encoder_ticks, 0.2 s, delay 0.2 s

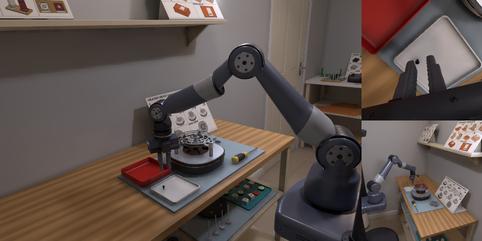R joints -24 50 64 0 65 50, 570 228 98, 1 0 -100, -44 -90 -1, 18. Torso joints 539. Base. Camera -108 803 571, 67 -67 -31, -72 -70 -5
1774,2622,2778,2046,2784,2620,18,539,0,0,2048

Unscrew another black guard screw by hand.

1835,2602,2727,2045,2857,3088,18,539,0,0,2048
